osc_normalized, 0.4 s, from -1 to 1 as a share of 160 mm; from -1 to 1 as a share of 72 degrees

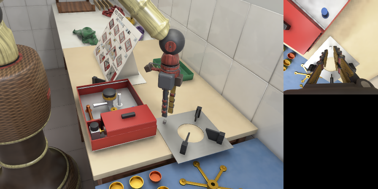R 699 -272 73, 4 -3 -100, 54 84 0, 21. Base. Camera 473 -925 632, 15 80 -58, 99 -15 5

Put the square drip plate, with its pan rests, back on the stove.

[-0.005, -0.006, -0.197, 0.000, 0.000, -0.006, 0.68, 0.000, 0.000, 0.000]
